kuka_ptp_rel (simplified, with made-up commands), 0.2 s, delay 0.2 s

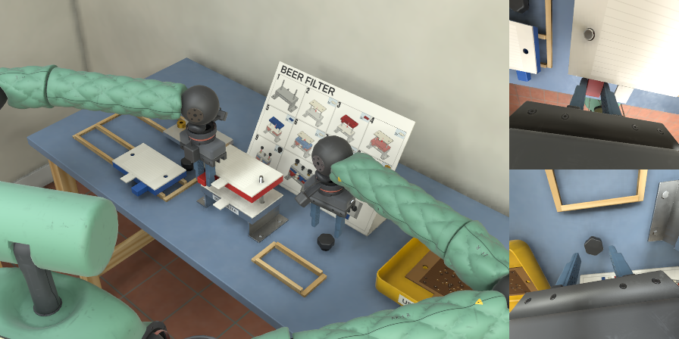R joints 108 64 -102 122 -82 89 -105, 641 -320 71, 0 0 -100, 31 95 0, 52. L joints 108 30 -96 112 105 -87 57, 656 -13 131, -1 0 -100, -42 -91 0, 25. Torso joints 464. Camera -460 -528 1145, 73 26 -63, 32 -95 -1

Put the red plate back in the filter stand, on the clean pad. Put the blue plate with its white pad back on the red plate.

L: PTP_REL {A1 -0.81, A2 0.03, A3 -0.37, A4 0.31, A5 -0.98, A6 0.50, A7 0.26}
L: GRIP(13.5)
